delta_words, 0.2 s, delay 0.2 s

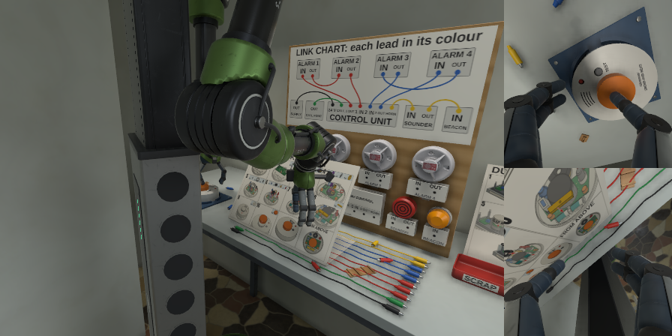R 143 339 722, -1 100 1, 12 1 -99, 67, tips 0 -43 145, 12 42 146, -12 41 146. L -174 394 1169, 2 100 1, -96 2 -27, 64, tips 0 41 145, 12 -40 147, -12 -40 146. Base. Camera 474, 0 27 96, 100 -1 0

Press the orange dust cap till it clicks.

R near 1 tipaway 0 open 1t500499500i500500500m500500500 L down 13 near 1 tipaway 0 open 2t500502501i500500500m500500500 B500500500
